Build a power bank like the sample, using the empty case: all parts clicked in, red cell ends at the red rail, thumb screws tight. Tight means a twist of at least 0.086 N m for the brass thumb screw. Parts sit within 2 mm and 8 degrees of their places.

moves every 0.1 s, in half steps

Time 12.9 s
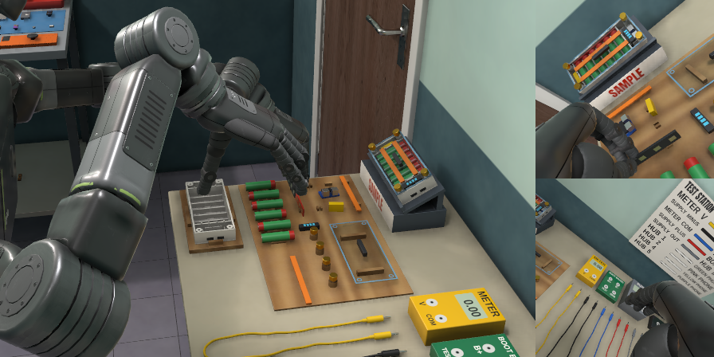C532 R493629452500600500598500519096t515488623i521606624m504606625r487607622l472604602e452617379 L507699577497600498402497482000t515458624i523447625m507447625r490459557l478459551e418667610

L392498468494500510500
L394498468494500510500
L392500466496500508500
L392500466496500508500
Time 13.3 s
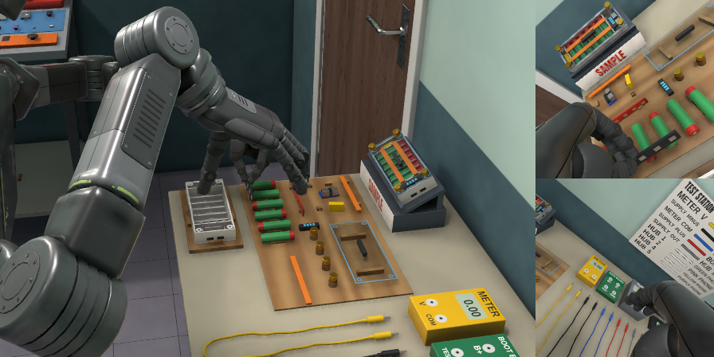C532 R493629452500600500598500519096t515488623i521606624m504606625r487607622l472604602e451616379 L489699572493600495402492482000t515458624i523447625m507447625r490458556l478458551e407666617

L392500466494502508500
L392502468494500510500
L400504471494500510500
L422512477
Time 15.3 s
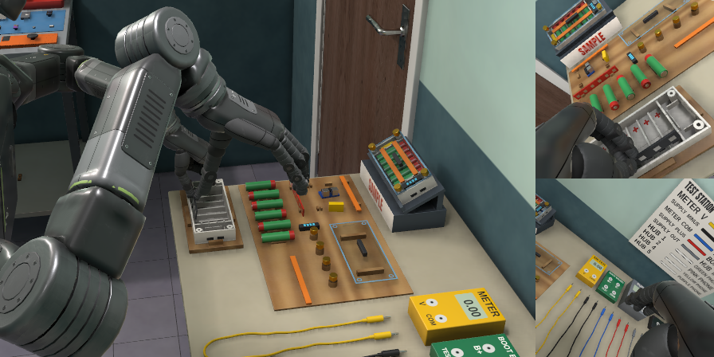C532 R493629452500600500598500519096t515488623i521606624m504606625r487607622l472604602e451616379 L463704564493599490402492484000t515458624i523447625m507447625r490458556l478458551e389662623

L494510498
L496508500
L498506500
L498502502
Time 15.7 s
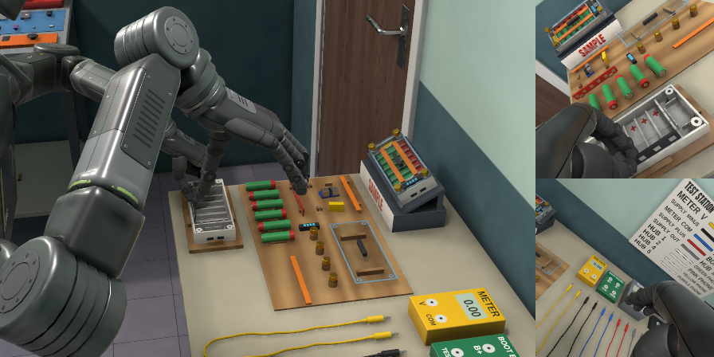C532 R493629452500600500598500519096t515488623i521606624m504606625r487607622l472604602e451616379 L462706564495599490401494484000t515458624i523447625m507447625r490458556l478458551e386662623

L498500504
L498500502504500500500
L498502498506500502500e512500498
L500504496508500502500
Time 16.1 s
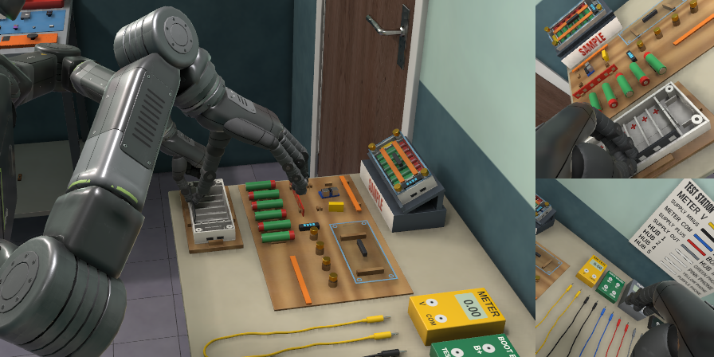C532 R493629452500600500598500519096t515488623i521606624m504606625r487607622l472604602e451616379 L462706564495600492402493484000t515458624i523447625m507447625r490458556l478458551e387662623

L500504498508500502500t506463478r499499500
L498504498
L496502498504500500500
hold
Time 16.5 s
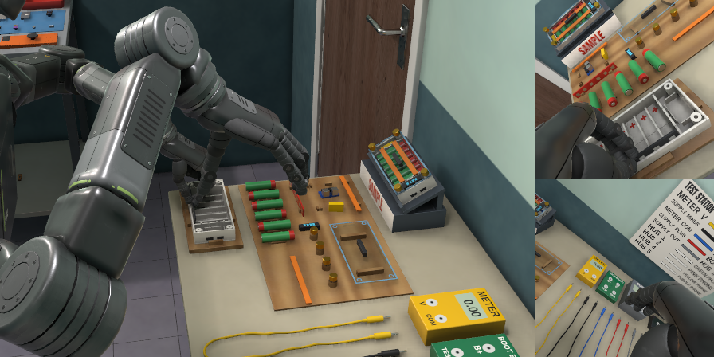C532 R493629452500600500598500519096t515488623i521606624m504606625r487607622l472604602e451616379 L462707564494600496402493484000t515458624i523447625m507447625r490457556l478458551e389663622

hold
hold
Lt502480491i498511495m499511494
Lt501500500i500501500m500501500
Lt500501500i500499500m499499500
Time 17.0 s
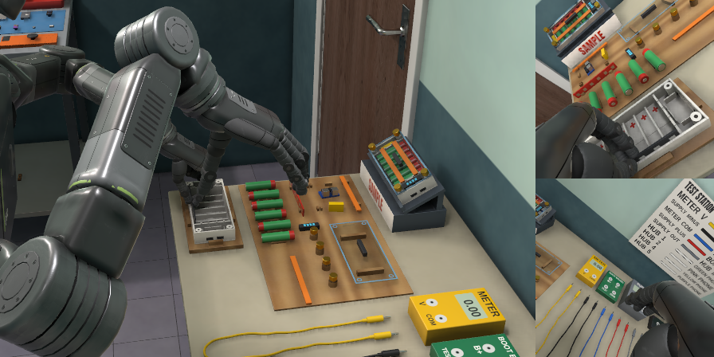C532 R493629452500600500598500519096t515488623i521606624m504606625r487607622l472604602e451616379 L462707564494600496402493484000t515459624i524446626m508447625r490457556l478458551e389663622

Lt500501500i499499500m499499500
Lt500501499i499498499m500498499
Lt500502500
Li500498500m500498500
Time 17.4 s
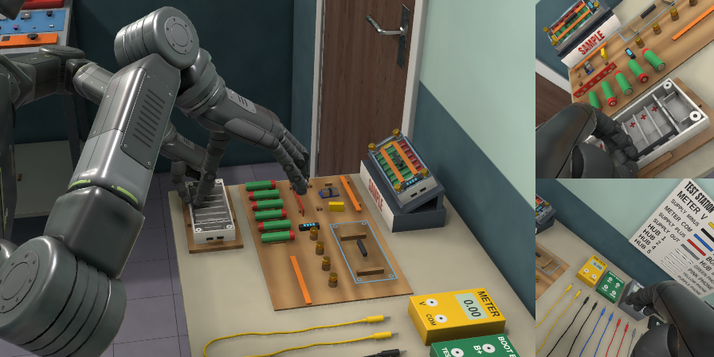C532 R493629452500600500598500519096t515488623i521606624m504606625r487607622l472604602e451616379 L462707564494600496402493484002t515461624i523444625m507444625r490457556l478458551e389663622

Li500499500m500499500
hold
hold
L500496496502498510500
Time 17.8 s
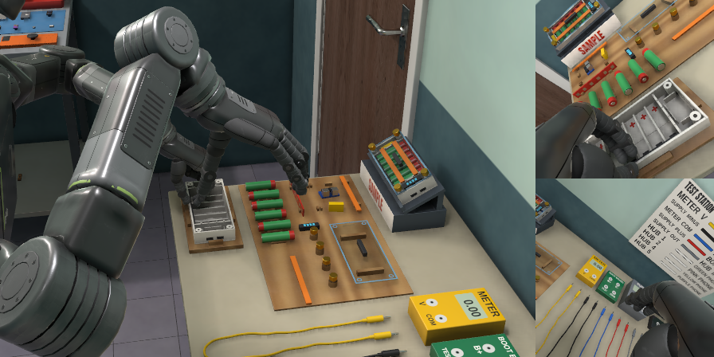C532 R493629452500600500598500519096t515488623i521606624m504606625r487607622l472604602e451616379 L461707564493600496402493483004t515462624i523443625m507443625r490457556l478458551e389663622

L502494492504496520500
L500496492m500499500r500501502l500501501
L496500494502500508500i501499500r500502503l500502504
L492504498t500501500r500501503l500501503
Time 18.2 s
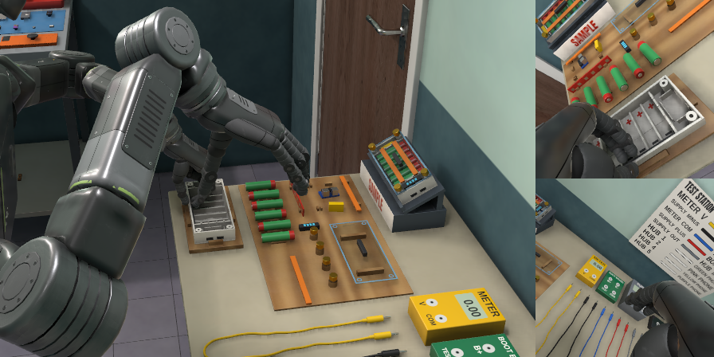C532 R494629452500600500598500519096t515488623i521606624m504606625r487607622l472604602e451616379 L461707563484599498403484482005t515462624i523443625m507443625r490459559l478460553e394665621

L494506500r500501506l501501505
L496506500m499500500
L498506500r500501505l500500503
L496506500r500500502l500500502
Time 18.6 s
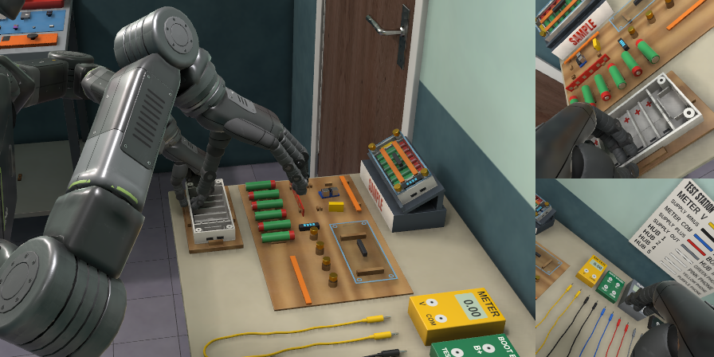C532 R493629452500600500598500519096t515488623i521606624m504606625r487607622l472604602e451616379 L461708563485599498403484482006t515463624i524443625m506443625r490460565l478460558e394666621

L496508500m500500501r500500501
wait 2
Li500500501
Lm500499501
Li500501500
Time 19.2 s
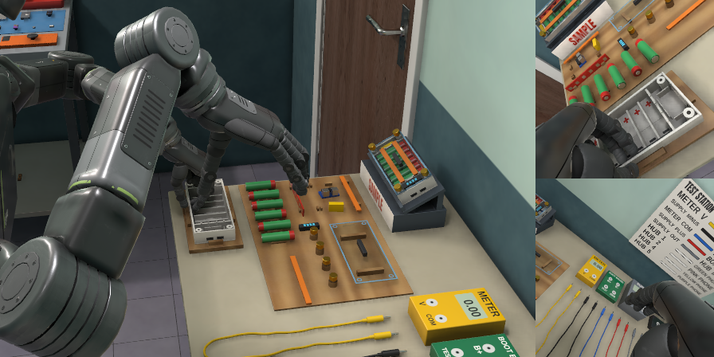C532 R493629452500600500598500519096t515488623i521606624m504606625r487607622l472604602e451616379 L461709563485599498403485482006t515463624i524442626m506443625r490460565l478461559e394666621

L500494500
L506476502500500500500m500498501
L530464510500500498500
L564464521500500494500l501500501
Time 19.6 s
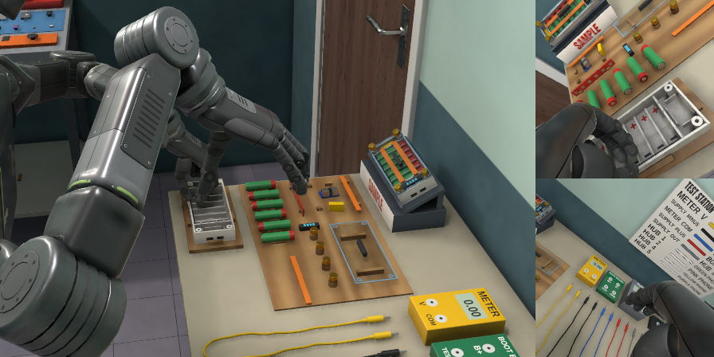C532 R493629452500600500598500519096t515488623i521606624m504606625r487607622l472604602e451616379 L464705564486599498403485482006t515463624i524443625m506442626r490460565l478461559e395665621

L590476527500500492500m500501500r500500501
L602486531502500492500
L602494533502500490500
L602498533502500490500
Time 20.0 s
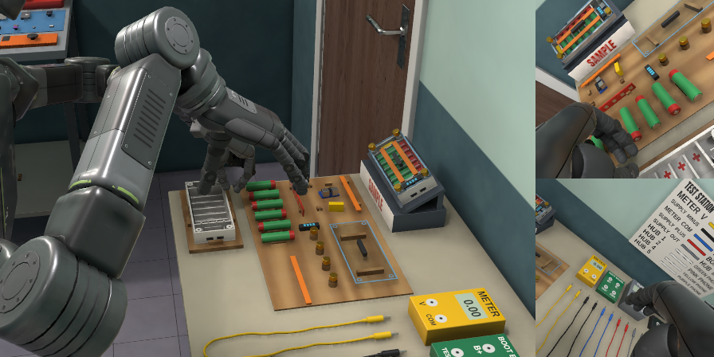C532 R494629452500600500598500519096t515488623i521606624m504606625r487607622l472604602e451616379 L484703570490600498402490482006t515463624i524443625m506443626r490460566l479461560e404667617

L602498533502500490500e548504479
L604496531502500490500e552502477
L602498531502500490500e552502475
L600504531502500490500e550506471
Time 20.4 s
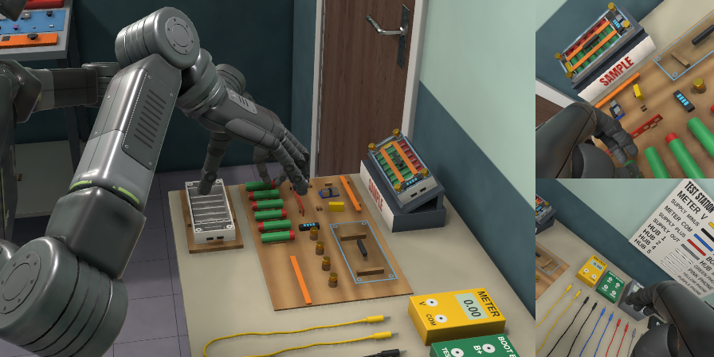C532 R494629452500600500598500519096t515488623i521606624m504606625r487607622l472604602e451616379 L504703576495600499402495482006t515463624i524443625m506443626r490460566l479461560e414668613

L584514527502500490500
L556524519
L524524508
L508514502502498496500
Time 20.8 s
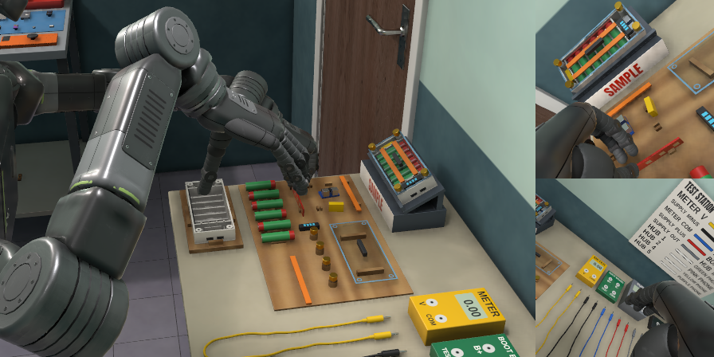C532 R494629452500600500598500519096t515488623i521606624m504606625r487607622l472604602e451616379 L515707580499600500402499482006t515463624i524443625m506443626r490460566l479461560e420669608

L500504500
hold
L498498500500500500500
hold
hold
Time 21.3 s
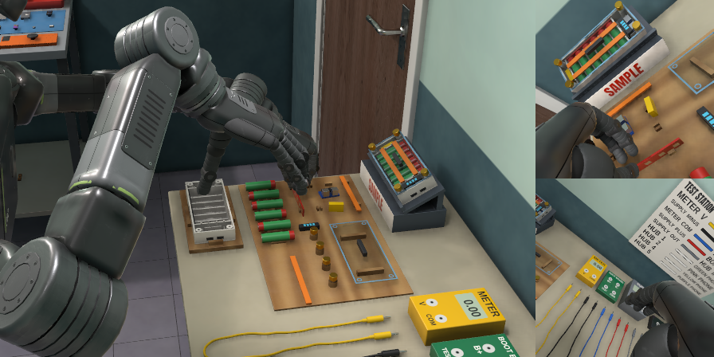C532 R493629452500600500598500519096t515488623i521606624m504606625r487607622l472604602e451616379 L515707580500600500402500482006t515463624i524443625m506443626r490460566l479461560e420670608

L498498500
hold
L498504500t500505501i500495500m500495500
L498512500
L498520502t500504500
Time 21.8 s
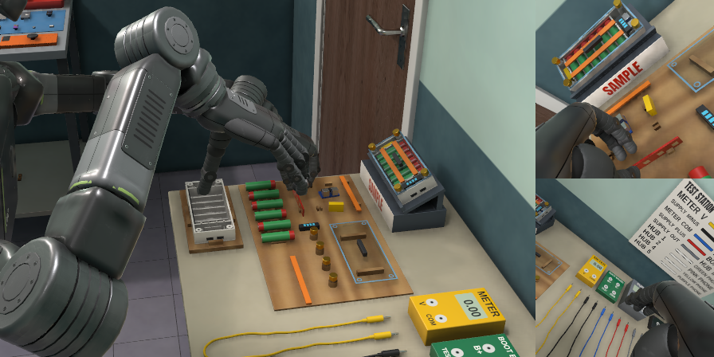C532 R493629452500600500598500519096t515488623i521606624m504606625r487607622l472604602e451616379 L515709580500600501402500482013t515467625i524439625m506439626r490460566l479461560e419670608

L498522500i500499500
L498518500
L498512500
hold
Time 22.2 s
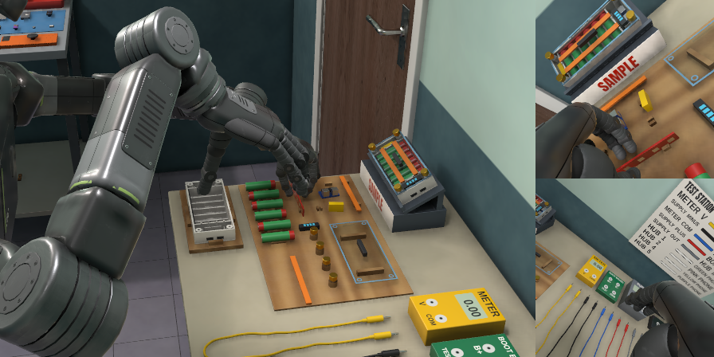C532 R493629452500600500598500519096t515488623i521606624m504606625r487607622l472604602e451616379 L515713580500600500402500482015t515468624i524438625m506438626r490460566l479461560e419672608

L498500500
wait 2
Lt500495500i500505500m500506499
hold
Li500506500m500505500
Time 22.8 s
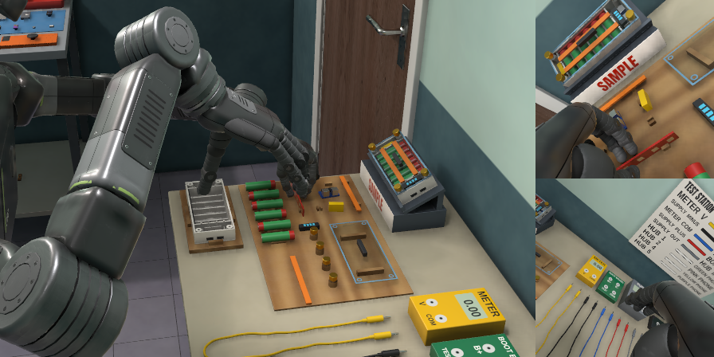C532 R493629452500600500598500519096t515488623i521606624m504606625r487607622l472604602e451616379 L515713580500600500402500482010t515466624i524441626m506441625r490460566l479461560e419672608

Lt500496500i500506500m500504500
Lt500496500i500506500m500505500
Lt500496500m500505500
Lt500494498i499505498m500503499
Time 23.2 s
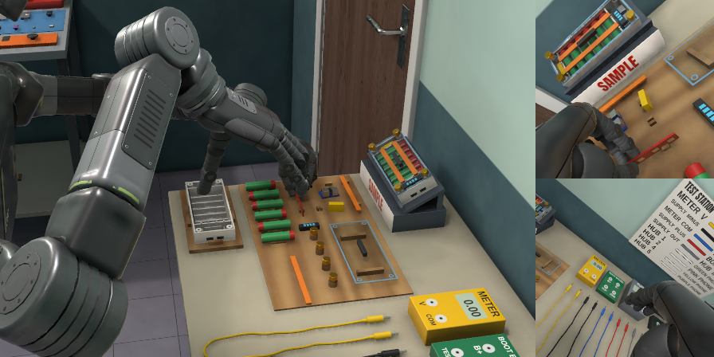C532 R493629452500600500598500519096t515488623i521606624m504606625r487607622l472604602e451616379 L515713580500600500402500482000t515462625i524447626m506447626r490460566l479461560e419672608

Lt502478490i497512494m499509494r500500498l500500498
Lt505465480i495518490m498516489r500500497
L498494500t506462477i494520489m498518488r500500497l501500497
L498484500i494521490r500500497
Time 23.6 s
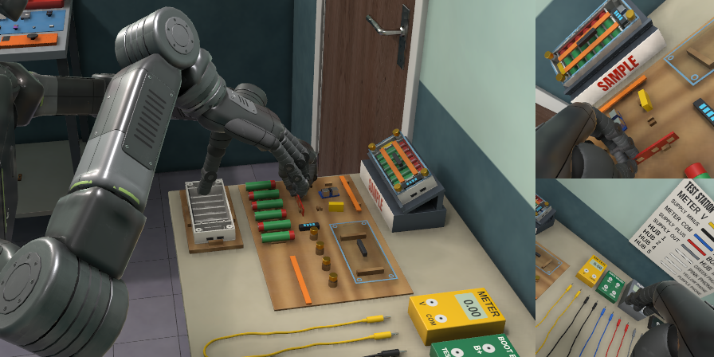C532 R494629452500600500598500519096t515488623i521606624m504606625r487607622l472604602e451616379 L515713580500600500402500482000t515459623i523448625m507448624r490460564l479461558e419672608

L498466500r500500497l501499498
L484450494498500498500i494521489r500500497l500500498
L460436485498500494500r500500497l500500498
L434442477498500492500
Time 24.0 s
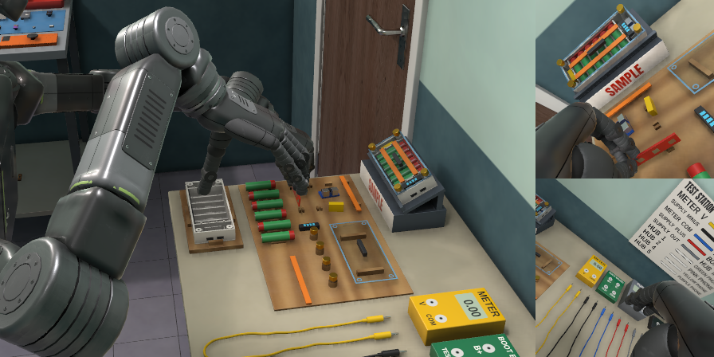C532 R494629452500600500598500519096t515488623i521606624m504606625r487607622l472604602e451616379 L512704579501600500402501482000t515459623i525449625m507448625r490460560l479460554e417670610

L414462471498500490500r500499497l500499498e439486537
L402482465498500490500
L397494463496500488500
L397500463496500488500r500499499l500499498
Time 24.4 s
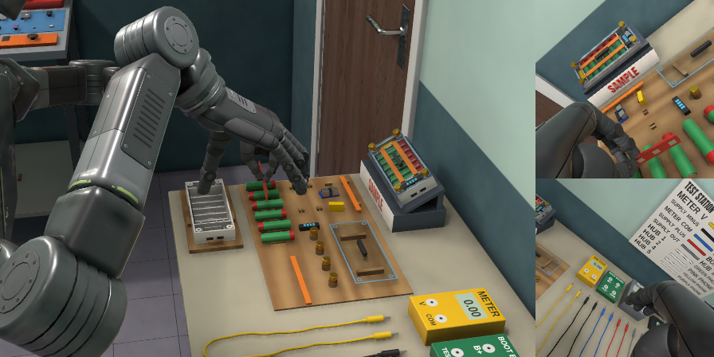C532 R493629452500600500598500519096t515488623i521606624m504606625r487607622l472604602e451616379 L495699573509600499402509481000t515459623i525449625m507447625r490459557l478459552e404668617

L399504465496500488500
L412510469498500490500
L438518477r500499499
L468518488498500498500
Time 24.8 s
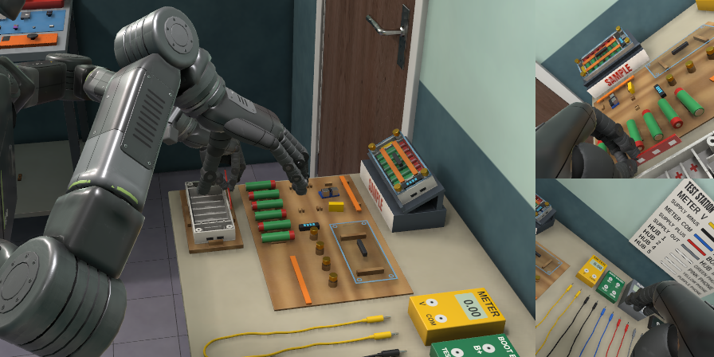C532 R493629452500600500598500519096t515488623i521606624m504606625r487607622l472604602e451616379 L478701567516599497403516481000t515459623i525449625m507447625r490458556l478458551e392667621

L488510494
hold
hold
hold
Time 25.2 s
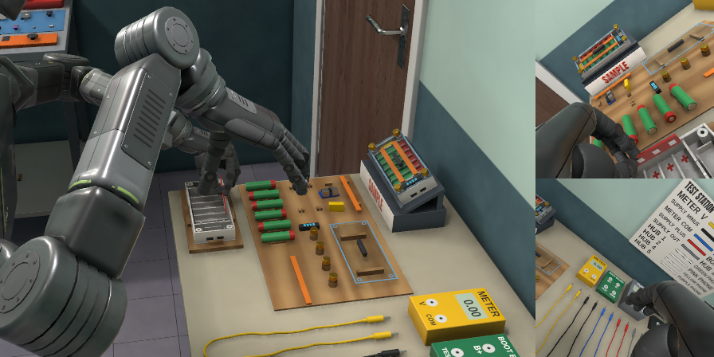C532 R493629452500600500598500519096t515488623i521606624m504606625r487607622l472604602e451616379 L477703566517599497403516481000t515459623i525449625m507447625r490457556l478458551e391667621

L498504500502494488500
L496510498502488478500
L494512498502490480500
L498510498
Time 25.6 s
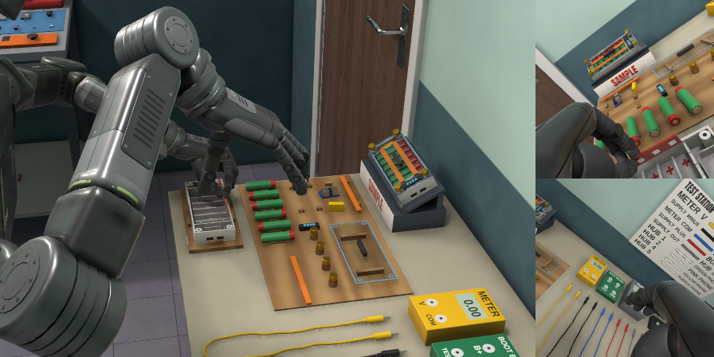C532 R493629452500600500598500519096t515488623i521606624m504606625r487607622l472604602e451616379 L477704566527596499407526476000t515459623i525449625m507447625r490457556l478458551e388669621

L500508500
L500506500
L500502502
L500500504
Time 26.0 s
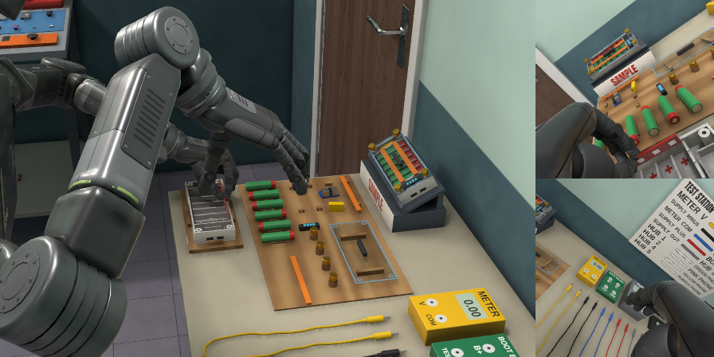C532 R493629452500600500598500519096t515488623i521606624m504606625r487607622l472604602e451616379 L477706566527596499407526476000t515459623i525449625m507447625r490457556l478458551e388670620

L500502502504500500500
L500504500506500500500
L500504498508500500500
L500504498508500502500
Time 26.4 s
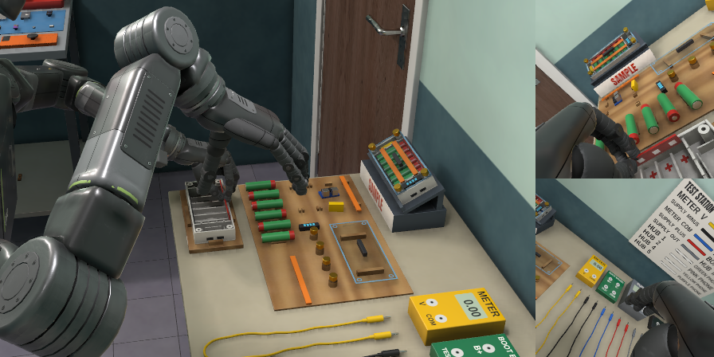C532 R493629452500600500598500519096t515488623i521606624m504606625r487607622l472604602e451616379 L477707566527596503407527477000t515459623i525449625m507447625r490457556l478458551e389671620

L500502498
hold
L500500500
Le502494502
hold
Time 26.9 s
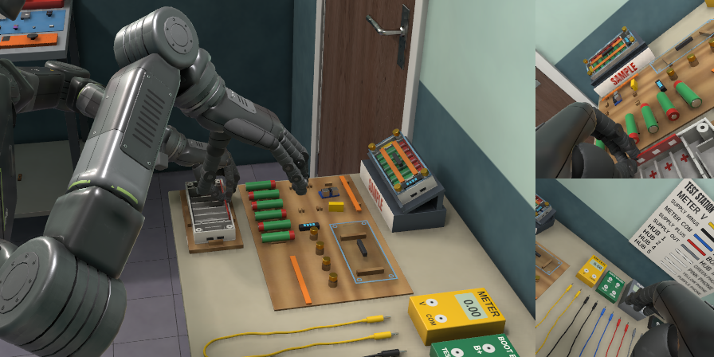C532 R493629452500600500598500519096t515488623i521606624m504606625r487607622l472604602e451616379 L477707566526596504406527477000t515459623i525449625m507448624r490457556l478458551e390671619

Lt507464478m497519488
hold
Lt503480491i496511495m498510494
Lt499500500i500501500m500501500
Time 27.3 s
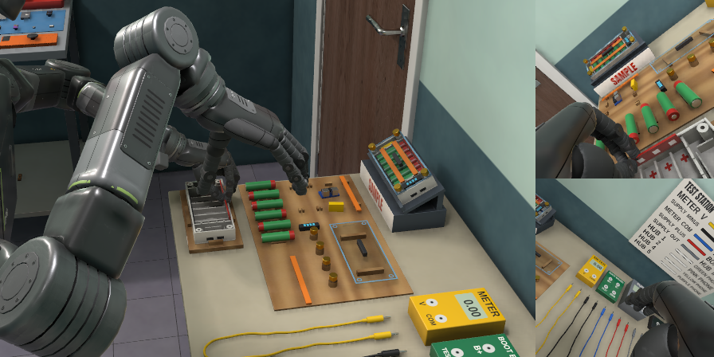C532 R493629452500600500598500519096t515488623i521606624m504606625r487607622l472604602e451616379 L478707566526596504406527477000t516459623i525449625m507448624r490457556l478458551e390671620

Lt500501500i500499500m501499500
Lt500501500i500498500m501498500
Lt500500499i500498500m500497500
Lt500501500i500498500
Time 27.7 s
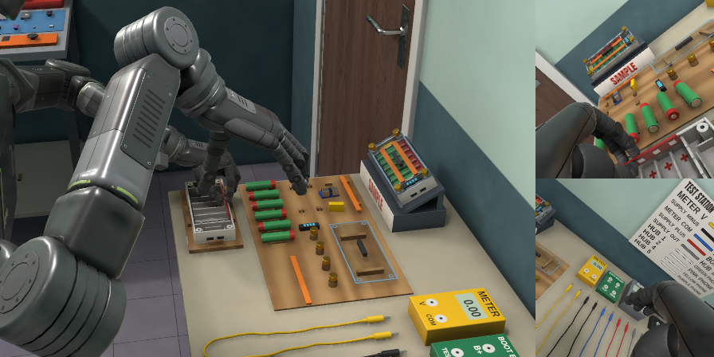C532 R493629452500600500598500519096t515488623i521606624m504606625r487607622l472604602e451616379 L477707566526596504406527477001t515462624i525446626m507445625r490457556l478458551e390671620

Lt500501500m500498500
hold
Li499498500r500500503l500501504
Li499498500r500501504l500501503
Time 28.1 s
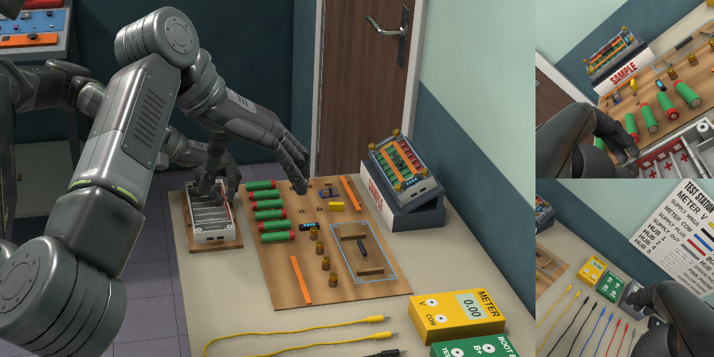C532 R493629452500600500598500519096t515488623i521606624m504606625r487607622l472604602e451616379 L478707566526596504406527477004t515463624i525445625m507443625r490457557l478459552e390671620

Lt500501501i499498500r500502507l501502505
Lm499499501l500500503
Lr499499503l500500503
L500498500502502502500r500500502l500500502
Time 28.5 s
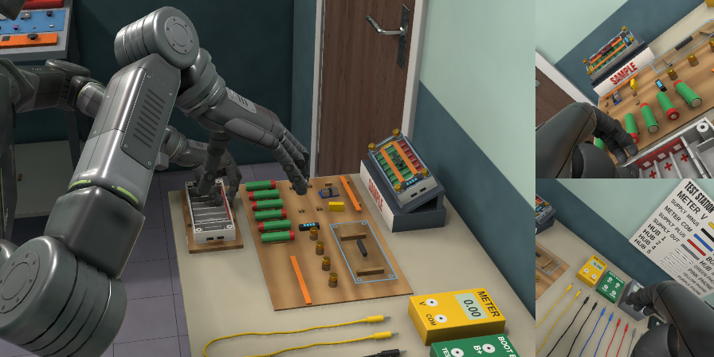C532 R493629452500600500598500519096t515488623i521606624m504606625r487607622l472604602e451616379 L478707566526596504406527477006t515464625i524443625m506442625r490459563l478460557e390671620

L506496500500506512500r500500502
L512496500500508522500l501500501
L514496500500506518500r500501501l501500501
L510500500500504510500
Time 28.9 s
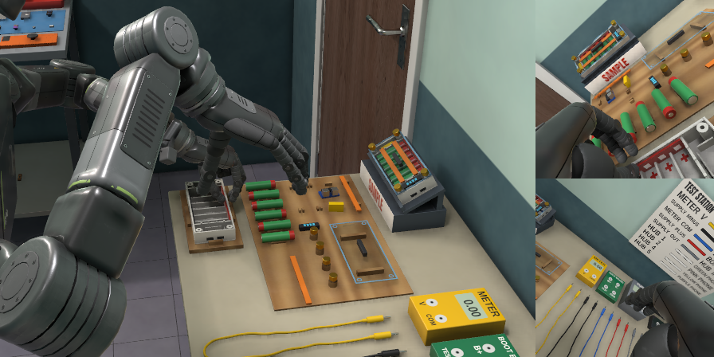C532 R493629452500600500598500519096t515488623i521606624m504606625r487607622l472604602e451616379 L479707566518598504403518481006t515464625i524443625m506442626r490459565l479460558e394670619

L504504500l500501501
L502506500
L500508500
L500508500
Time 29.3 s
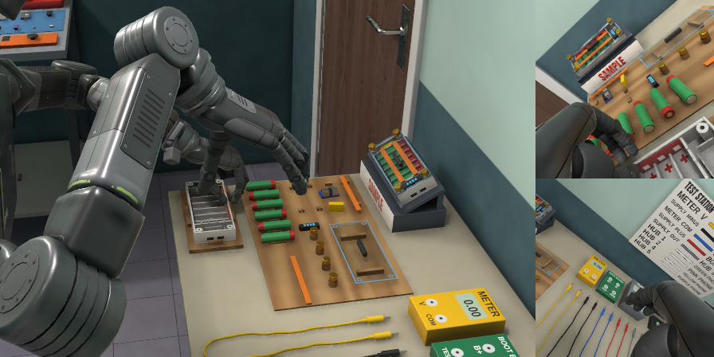C532 R493629452500600500598500519096t515488623i521606624m504606625r487607622l472604602e451616379 L480708567515599503403516482007t515464625i524443625m506442626r490460566l479461559e395671619

L500508500
L502510500
hold
hold
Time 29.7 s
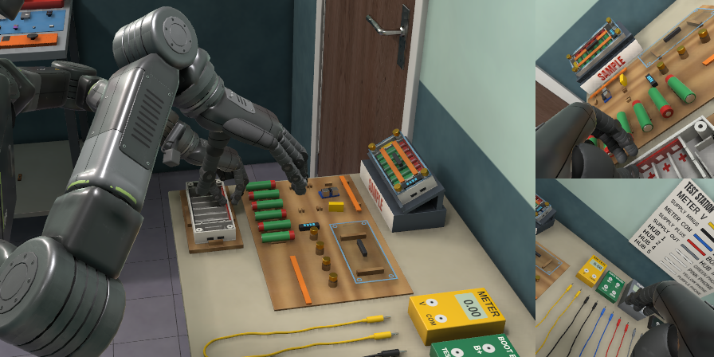C532 R493629452500600500598500519096t515488623i521606624m504606625r487607622l472604602e451616379 L480709566515599503403516482007t514465625i524443625m506442626r490460566l478461559e395671619

Lt501498500
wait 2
L506484498500508500500
L514464492500520502500t502498499
L528460480500546504500
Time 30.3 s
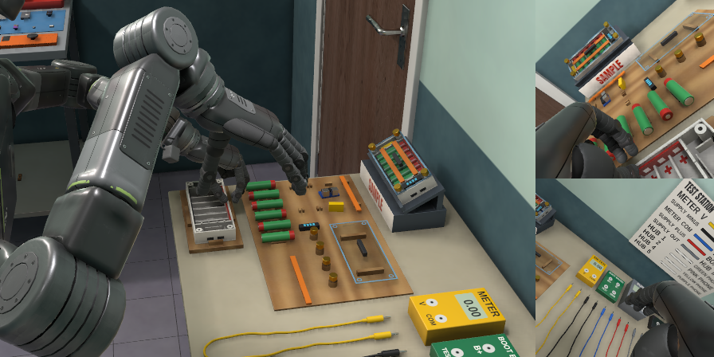C532 R493629452500600500598500519096t515488623i521606624m504606625r487607622l472604602e451616379 L480707566515599503402515485007t514464625i524443625m506442626r490460566l478461559e395670619

L538472467500568508500t501500500
L543486459500582508500t499501501
L547492457500586508500
L547496457502586506500
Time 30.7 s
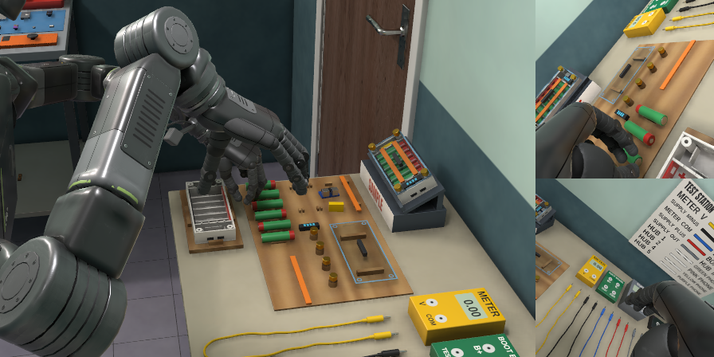C532 R493629452500600500598500519096t515488623i521606624m504606625r487607622l472604602e451616379 L489703559509600497407509536006t515464625i524443625m506442626r490460566l478461559e402666618

L549496457504586506500
L547496455504586506500
L545496457506586504500
L543504455506586504500
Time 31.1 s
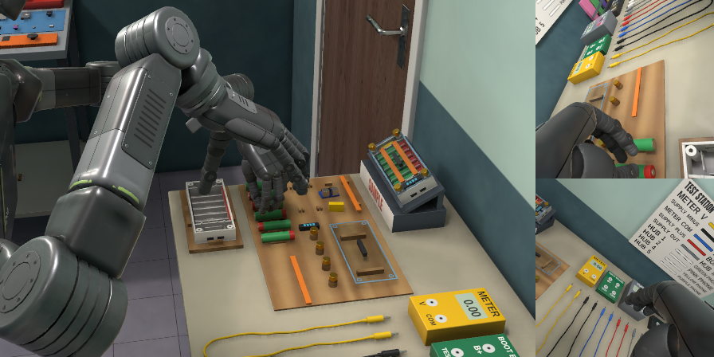C532 R494629452500600500598500519096t515488623i521606624m504606625r487607622l472604602e451616379 L498703550502600497441504581006t515463625i524443625m506442626r490460566l478461559e418667610

L541512457506580502500
L530526468506560502500
L516538482504536500500
L504530494502516500500
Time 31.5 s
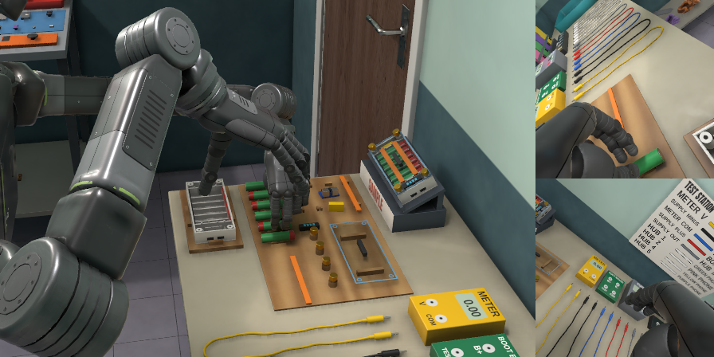C532 R494629452500600500598500519096t515488623i521606624m504606625r487607622l472604602e451616379 L504707544499600500480500598006t515463625i524443625m506442626r490460566l478461559e433668598

hold
hold
hold
hold
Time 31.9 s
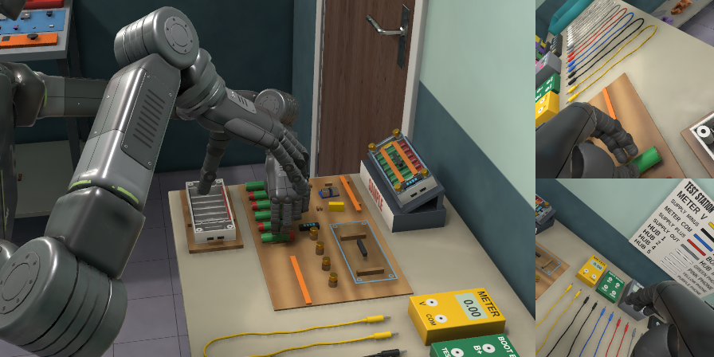C532 R493629452500600500598500519096t515488623i521606624m504606625r487607622l472604602e451616379 L504709543500600500482500598006t515463625i524443625m506442626r490460566l478461559e433669597

L498510500500500498500t500505500i500495500m500496500
L498520500t500508500i500492500m500492500
L498524500
L500520500
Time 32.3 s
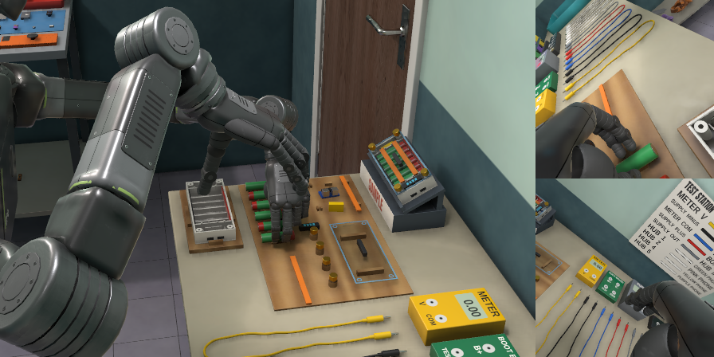C532 R493629452500600500598500519096t515488623i521606624m504606625r487607622l472604602e451616379 L505713543500600500482500598021t515471625i524435625m506435626r490460566l478461559e432670597

L498514500
L498508500
hold
hold
Lt500497500i500501500m500501500
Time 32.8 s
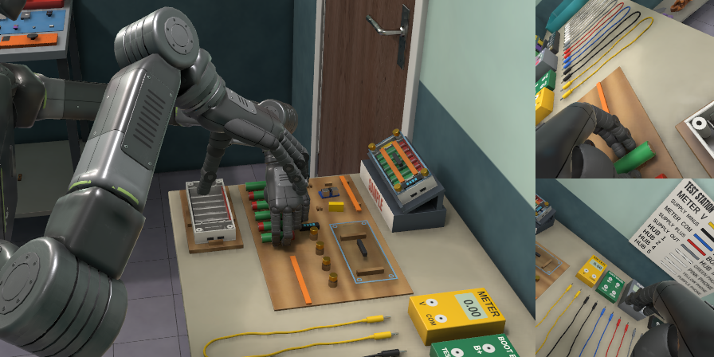C532 R493629452500600500598500519096t515488623i521606624m504606625r487607622l472604602e451616379 L505715543500600500482500598022t515471625i524435626m506434626r490460566l478461559e432671596

Lt501489497i499505499m500505498r500500499
Lt502479493i499510497m500509496r500500497l501499498
L498500500t503472488i498513495m500513494
Lt502477491i498511496m500510496r500500497l501500497
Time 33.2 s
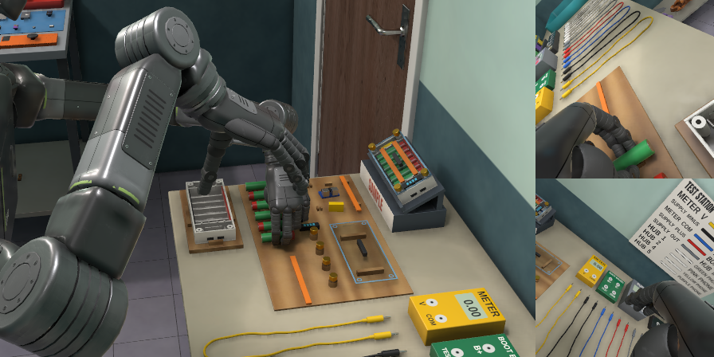C532 R494629452500600500598500519096t515488623i521606624m504606625r487607622l472604602e451616379 L505715544500600500482500598013t515465623i523438625m507438624r490460563l479460557e432671596

Lt503475490i498512496m499511496r500500497l500500498
L498496500r500500497l500500498e502492504
L498494500t503476490r500500497l500500498
L498482500t502478492i499511497m500510496r500500497l500499498
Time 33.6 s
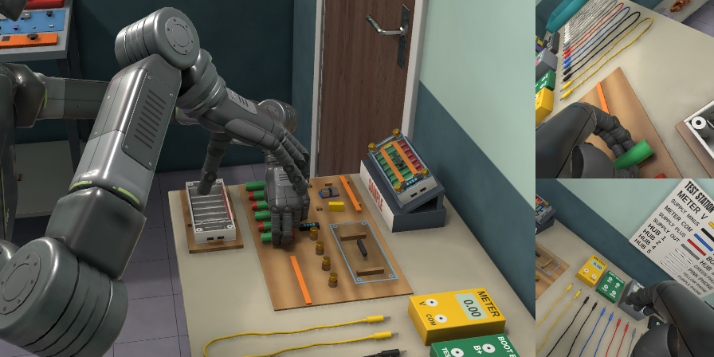C532 R494629452500600500598500519096t515488623i521606624m504606625r487607622l472604602e451616379 L504714543500600500482500598013t515465623i523438625m506438625r490460560l479460554e432670597

L494462500t502481493i499510497m500509496l500499498
L478444506496500498500t502483494i499509497m500508497r500499498l500499498
L448438515488500498500t501486496i499507498m499506498l500499498
L420450525480500496500t501488496i499505498m499505498r500499499
